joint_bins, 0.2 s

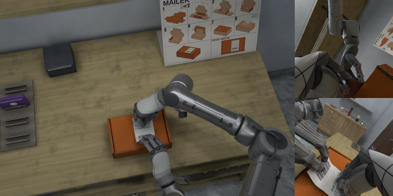R joints 49 51 -52 98 104 -61 -46, 594 -140 87, -10 14 -98, 2 99 14, 0, tips 19 50 132, 25 56 136, 6 49 132, -11 55 131. L joints 35 -5 -80 91 105 106 -116, 519 -139 105, 86 36 -36, -42 9 -90, 0, tips 18 -44 133, 29 -54 134, 6 -56 134, -11 -52 131. Torso joints 755. Base. Camera 162 -68 1298, 40 -8 -91, -20 -98 0

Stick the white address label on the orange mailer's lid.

128 128 128 128 128 128 128 0 128 114 136 130 135 132 128 132 130 128 128 128 128 128 128 128 128 128 128 0 131 143 133 132 119 132 128 122 130 128 128 128 128 128 128 128
